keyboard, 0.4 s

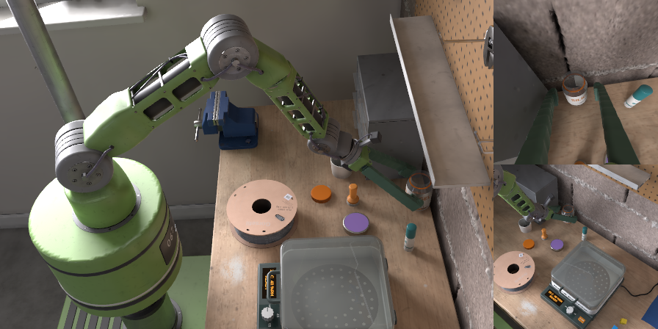R 313 1221 1035, 74 67 -4, -5 0 -100, 100. Camera 1290, -9 72 69, 99 12 0

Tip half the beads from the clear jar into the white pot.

> d18 f18 s1
